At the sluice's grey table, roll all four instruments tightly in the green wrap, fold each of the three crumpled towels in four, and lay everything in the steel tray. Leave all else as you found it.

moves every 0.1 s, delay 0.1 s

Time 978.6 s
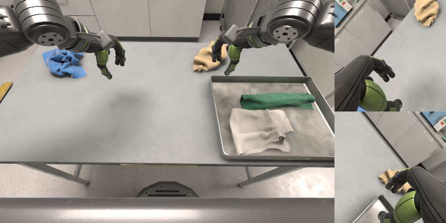C558 R545587346500600500466500594046t515516625i524577625m506577625r490540566l478539559e622543285 L462588344501600500465500406045t515483624i524423625m507424625r490460566l479461559e386544286 E500558

B504512500
hold
hold
hold
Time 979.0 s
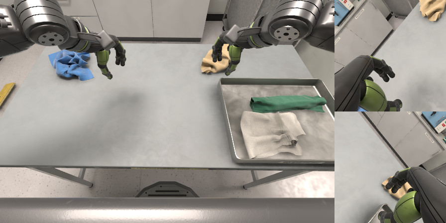C558 R545587345500600500466500594046t515516625i524577625m506577625r490540566l478539559e622543285 L463588344501600500465500406045t515483624i524423625m507424625r490460566l479461559e386544286 E500558

hold
R498499500
hold
hold
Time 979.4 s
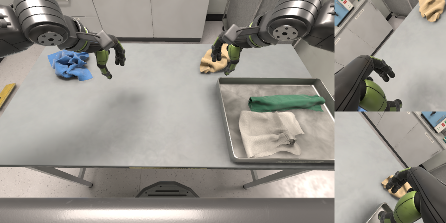C558 R544588346500600500466500594046t515516625i524577625m506577625r490540566l478539559e620543285 L462588344500600500465500406045t515483624i524423625m507424625r490460566l479461559e385544286 E500558

hold
R501501502 L504500500500501500500
R500503506500501500500 L507501502500502500500
R500506513500502500500 L513502505500504500500
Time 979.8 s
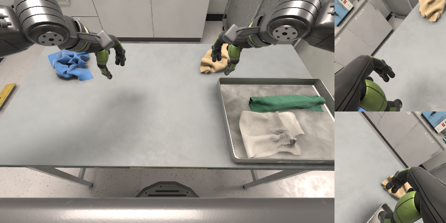C558 R545588346500600500466500594046t515516625i524577625m506577625r490540566l478539559e620544286 L462588344500600500465500406045t515483624i524423625m507424625r490460566l479461559e385544286 E500558

R501509519500503500500 L518504507500505500500
R501512523500504500500 L523505509500506500500
R501513525500504500500 L526505510500507500500
R501512524501504500500 L524505509501507500500
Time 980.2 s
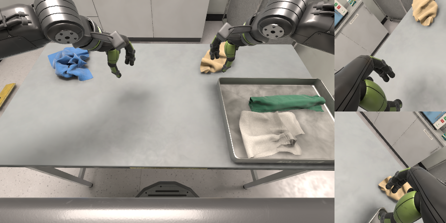C558 R545592354500600500470500595046t515516625i524577625m506577625r490540566l478539559e617545289 L470590347500600500458500409045t515483624i524423625m507424625r490460566l479461559e390545292 E500558

R501511520501503500500 L521504507501506500500
R500507514501502500500 L515502504500505500500
R500504508 L509501502500503500500
R500501503500501500500 L503500501
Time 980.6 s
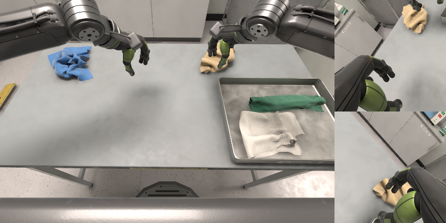C558 R545597363500600500475500597046t515516625i524577625m506577625r490540566l478539559e614548293 L479592351500600500450500414045t515483624i524423625m507424625r490460566l479461559e397546298 E500558

hold
L500499499
hold
Lt500499500
R502498497 L504500501500499500500t501494499i499503500m500503499r500500499
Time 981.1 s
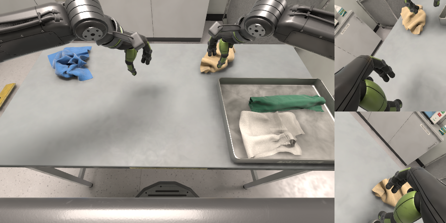C558 R545598364500600500475500597046t515516625i524577625m506577625r490540566l478539559e613548294 L480593351500600500449500414045t515483624i524423625m507424625r490460566l479461559e397546299 E500558

R505496494500499500500 L509501503500498500500t500498500m500502500r499500500
R510493489 L516502505500496500500t501493499i499503500m500503500r500500499e516498512
R514491485500498500500 L523503508500495500500t500501500i500499500m500499500r500500501e523497516
R518490481e516495481 L529504511501494500500i501500500m500500501
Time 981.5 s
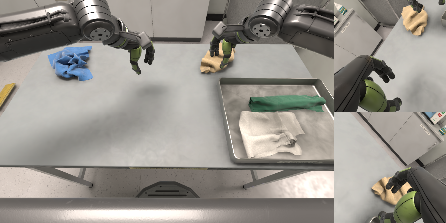C558 R547597362500600500475500597046t515516625i524577625m506577625r490540566l478539559e616548292 L484594353500600500452500412038t515479624i523426625m506426625r490460566l479461559e401546302 E500558

R521490479500498500500e518494477 L533505513501493500500m500499500
R521488478500498500500 L535504514500492500500
R521488477500498500500 L535505514500492500500
R521488478500497500500 L535506514501492500500r500500499
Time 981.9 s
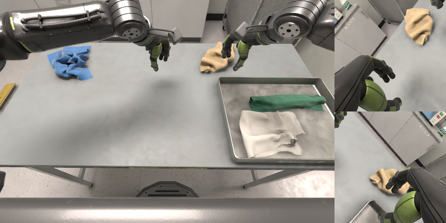C558 R556592354500600500472500596046t515516625i524577625m506577625r490540566l478539559e623545282 L498595359500600500461499408040t515480624i524426625m506425625r490460567l479461559e416546310 E500558

R521488478500497500500 L534506513501492500500
R519488478500498500500 L533507513500492500500e542502510
R517489478500498500500 L532508514500492499500e541501507
R514492479500497500500 L530509514501493499500e540505505
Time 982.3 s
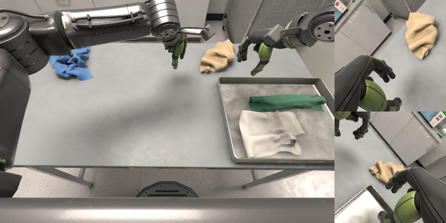C558 R565587345500600501468499595046t515516625i524577625m506577625r490540566l478539559e630545269 L513599365499600499473499404040t515481624i524426625m507425625r490460566l479461559e433548316 E500558

R512496479499497500500 L528513513501495500500
R508496480499497499500 L526514513502495500500
R506497481500497499500 L524516514502495499500
R505498482500497500500 L522516514502496499500
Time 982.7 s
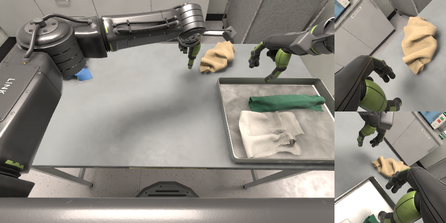C558 R571585336500600500464500593046t515516625i524577625m506577625r490540566l478539559e633546259 L526605372499600500482500402040t515481624i524426625m507425625r490460566l479461559e450551317 E500558

R505499482500497500500 L521516512501496500500
R504499483 L520514511501496500500
R503499485500498500500 L517513509502497500500
R501499489 L511509507502498500500
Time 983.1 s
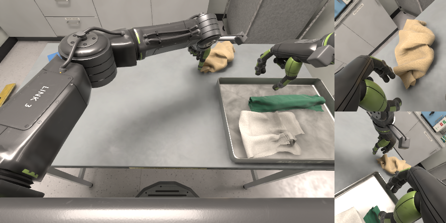C558 R573585329500600501461500592046t515516625i524577625m506577625r490540566l478539559e635547251 L536612378500600501488501401040t515481624i524426625m507425625r490460566l479461559e465556315 E500558

R500499494500499500500 L506504504501499499500
R499499497 L502501501
hold
hold
